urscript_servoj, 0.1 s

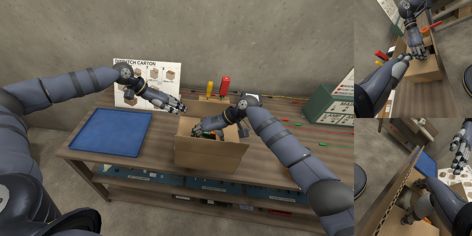R joints 59 6 -60 63 82 -77 -60, 542 71 153, 1 0 -100, -25 97 0, 96, tips 15 -12 123, 21 106 124, 4 107 124, -13 107 122, -28 102 104. L joints 77 69 -83 100 110 -54 -31, 510 269 240, -9 -10 -99, -57 82 -3, 30, tips 55 -104 74, 27 -144 97, 5 -154 102, -18 -145 98, -40 -123 85. Torso joints 781. Base. Head 23 46. Camera 123 32 695, 64 28 -71, 40 -92 0
servoj([1.0381, 0.1015, -1.0436, 1.1041, 1.4382, -1.3446, -1.0453]) # right
rq_move(0) # right
set_thumb([0.015, -0.012, 0.123]) # right
set_index([0.021, 0.106, 0.124]) # right
set_middle([0.004, 0.107, 0.124]) # right
set_ring([-0.013, 0.107, 0.122]) # right
set_little([-0.028, 0.102, 0.104]) # right
servoj([1.3490, 1.1959, -1.4534, 1.7415, 1.9186, -0.9480, -0.5378]) # left
rq_move(176) # left
set_thumb([0.055, -0.104, 0.074]) # left
set_index([0.027, -0.144, 0.097]) # left
set_middle([0.005, -0.154, 0.102]) # left
set_ring([-0.018, -0.145, 0.098]) # left
set_little([-0.040, -0.123, 0.085]) # left
set_torso([0.781])
set_base([0.000, 0.000, 0.0000])
set_head([0.4094, 0.7948])

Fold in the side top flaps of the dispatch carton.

servoj([1.0365, 0.0996, -1.0458, 1.0980, 1.4374, -1.3441, -1.0467]) # right
set_thumb([0.015, -0.008, 0.123]) # right
set_middle([0.004, 0.108, 0.124]) # right
set_little([-0.028, 0.104, 0.102]) # right
servoj([1.2937, 1.2131, -1.4312, 1.7758, 1.9697, -0.7766, -0.4036]) # left
rq_move(175) # left
set_thumb([0.056, -0.104, 0.074]) # left
set_ring([-0.018, -0.145, 0.097]) # left
set_base([0.000, 0.000, -0.0004])
